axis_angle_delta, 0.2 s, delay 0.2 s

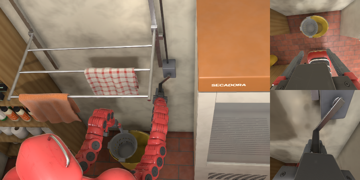R 826 -239 903, 87 10 -49, 0 -98 -21, 22. L 593 33 799, 0 0 -100, 0 -100 0, 80. Camera -85 -419 2384, 52 19 -84, 9 -98 -16

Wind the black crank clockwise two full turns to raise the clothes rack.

right position: 0.3 4.1 9.0; rotation: 1.00 0.00 0.01 9.5; gripper: 1.6
left position: 0.0 0.1 0.0; rotation: 0.40 0.00 -0.92 0.1
